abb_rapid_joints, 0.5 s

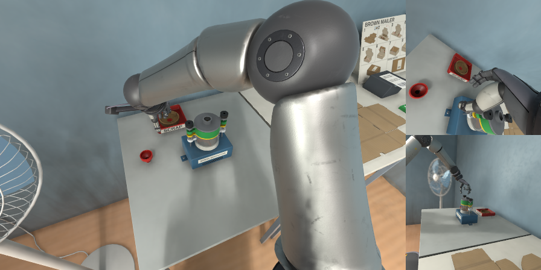R joints 145 7 28 97 -71 -47 90, 561 -72 180, 0 -1 -100, 91 -43 0, 45, tips 13 11 105, 20 68 105, 5 68 105, -8 34 55. Torso joints 629. Base. Head -22 48. Camera 124 -31 581, 62 -26 -74, -38 -92 0
MoveAbsJ [145.3,6.6,28.0,97.1,-71.4,-46.5,90.1], vmax, fine, tool0;
g_MoveTo 44.6;
Set_thumb [12.8,10.6,104.6];
Set_index [19.7,67.8,105.2];
Set_middle [4.8,67.8,105.3];
Set_ring [-8.2,33.7,55.4];
Set_torso [629.1];
Set_base [0.0,0.0,0.0];
Set_head [-22.4,47.7];

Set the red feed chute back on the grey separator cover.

MoveAbsJ [131.9,-0.4,27.4,94.1,-87.5,-27.6,90.6], vmax, fine, tool0;
Set_thumb [12.9,10.6,104.6];
Set_index [19.6,68.4,105.2];
Set_middle [4.8,67.9,105.4];
Set_ring [-8.2,33.8,55.2];
Set_base [0.1,0.0,0.0];
Set_head [-22.2,47.7];
